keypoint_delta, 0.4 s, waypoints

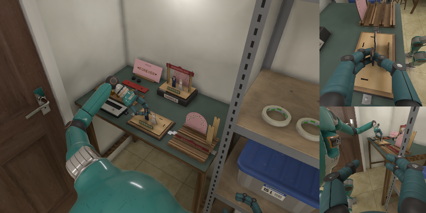R 260 839 418, -66 9 75, 75 -3 66, 60, tips 0 -39 145, 12 38 146, -12 38 146. L -73 880 945, 72 62 -30, -45 10 -89, 0, tips 0 7 144, 12 -6 146, -12 -6 146. Base. Camera 951, 0 66 75, 100 0 0

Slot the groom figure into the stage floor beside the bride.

R500500500497500497504499503t500500500i500500500m500500500 L500503500t500471481i500525485m500523486 B500500500
